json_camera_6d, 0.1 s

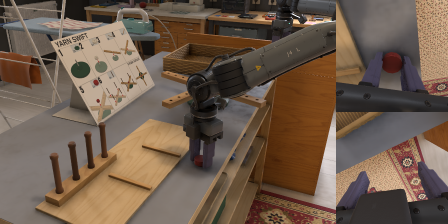R 492 -283 1471, 0 91 42, 65 -32 69, 94. L 88 124 888, 0 91 41, 66 31 -68, 35. Base. Camera 503, 0 -91 -42
{"right": {"position": [0.492, -0.283, 1.471], "rotation": [-0.758, -0.276, 0.592, 0.653, -0.315, 0.689], "gripper": 0.094}, "left": {"position": [0.088, 0.124, 0.888], "rotation": [0.752, -0.271, 0.601, 0.659, 0.312, -0.684], "gripper": 0.035}, "base": [0.000, 0.000, 0.000]}

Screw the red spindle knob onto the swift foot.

{"right": {"position": [0.492, -0.283, 1.471], "rotation": [-0.758, -0.276, 0.592, 0.653, -0.316, 0.689], "gripper": 0.094}, "left": {"position": [0.088, 0.117, 0.886], "rotation": [0.743, -0.277, 0.609, 0.669, 0.311, -0.675], "gripper": 0.025}, "base": [0.000, 0.000, 0.000]}
